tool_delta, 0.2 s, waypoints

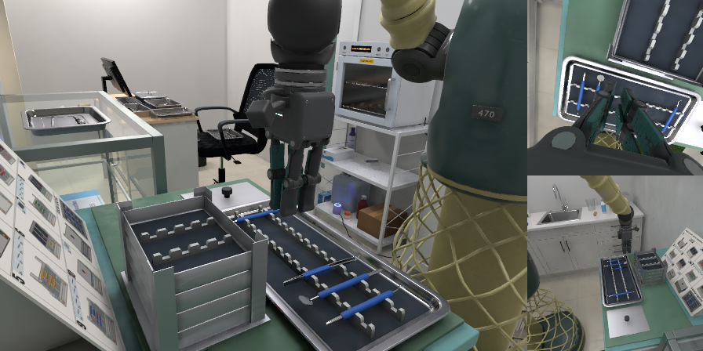R 46 202 454, 0 100 -1, -52 1 85, 13. Camera 375, 1 35 94, 100 -3 0

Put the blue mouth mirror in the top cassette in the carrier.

R452471523500500500500
